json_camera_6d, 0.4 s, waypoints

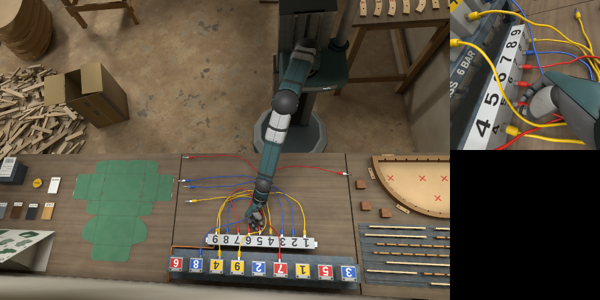R 156 360 1300, 40 90 17, -75 22 62, 0, tips 11 37 124, 17 59 125, 7 45 63. Base. Camera 1388, -14 -37 -92
{"arm": {"position": [0.156, 0.360, 1.300], "rotation": [-0.524, 0.378, -0.763, -0.750, 0.220, 0.624], "gripper": 0.000, "thumb": [0.011, 0.037, 0.124], "index": [0.017, 0.059, 0.125], "middle": [0.007, 0.045, 0.063]}, "base": [0.000, 0.000, 0.000]}

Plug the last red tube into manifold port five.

{"arm": {"position": [0.157, 0.354, 1.303], "rotation": [-0.523, 0.379, -0.764, -0.750, 0.221, 0.623], "gripper": 0.009, "thumb": [0.015, 0.028, 0.125], "index": [0.015, 0.064, 0.126], "middle": [0.007, 0.043, 0.073]}, "base": [0.000, 0.000, 0.000]}
